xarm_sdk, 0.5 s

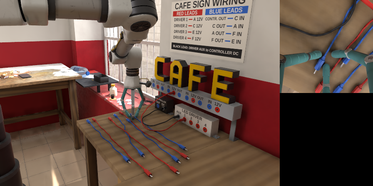R 572 2 12, 0 0 -100, -100 2 0, 24, tips 0 -18 200, 16 10 200, -16 9 199. Base. Camera 54 -809 433, 54 78 -30, 82 -57 0
arm.set_servo_cartesian([571.6, 2.3, 12.1, 179.9, 0.2, -91.4])
arm.set_gripper_position(115)
arm.move_thumb(0.0, -17.9, 199.7)
arm.move_index(16.1, 9.5, 199.7)
arm.move_middle(-15.8, 8.9, 199.4)
base.move(0.0, 0.0, 0.0)

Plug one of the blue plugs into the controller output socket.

arm.set_servo_cartesian([573.4, 2.4, 11.0, 180.0, 0.2, -91.4])
arm.set_gripper_position(80)
arm.move_thumb(0.0, -11.9, 199.7)
arm.move_index(11.5, 5.7, 199.6)
arm.move_middle(-11.8, 6.9, 199.4)
base.move(0.1, 0.0, 0.0)
